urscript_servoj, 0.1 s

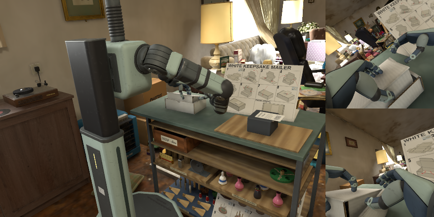R joints 54 39 80 71 -34 -23 -45, 570 -72 825, 7 96 -28, 92 5 38, 46, tips 15 7 104, 18 65 106, 4 67 105, -10 69 102. L joints 94 26 61 105 29 41 -22, 531 18 822, 11 -33 -94, -99 2 -13, 55, tips 12 -4 104, 18 -66 105, 4 -76 105, -10 -76 102. Torso joints 699. Base. Camera -615 -872 1283, 67 65 -35, 67 -74 -9
servoj([0.9383, 0.6739, 1.4046, 1.2317, -0.5912, -0.4008, -0.7910]) # right
rq_move(108) # right
set_thumb([0.015, 0.007, 0.104]) # right
set_index([0.018, 0.065, 0.106]) # right
set_middle([0.004, 0.067, 0.105]) # right
set_ring([-0.010, 0.069, 0.102]) # right
servoj([1.6322, 0.4524, 1.0641, 1.8409, 0.5016, 0.7188, -0.3895]) # left
rq_move(81) # left
set_thumb([0.012, -0.004, 0.104]) # left
set_index([0.018, -0.066, 0.105]) # left
set_middle([0.004, -0.076, 0.105]) # left
set_ring([-0.010, -0.076, 0.102]) # left
set_torso([0.699])
set_base([0.000, 0.000, 0.0000])

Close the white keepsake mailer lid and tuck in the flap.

servoj([1.0025, 0.7821, 1.4125, 1.3548, -0.4390, -0.3448, -0.7762]) # right
rq_move(125) # right
set_thumb([0.013, 0.012, 0.105]) # right
set_middle([0.004, 0.066, 0.105]) # right
set_ring([-0.010, 0.067, 0.102]) # right
servoj([1.6223, 0.4509, 1.0618, 1.8224, 0.4976, 0.6919, -0.3919]) # left
rq_move(122) # left
set_thumb([0.012, -0.008, 0.104]) # left
set_index([0.018, -0.070, 0.105]) # left
set_middle([0.004, -0.073, 0.105]) # left
set_ring([-0.011, -0.075, 0.102]) # left
set_torso([0.700])
set_base([0.000, 0.000, 0.0003])
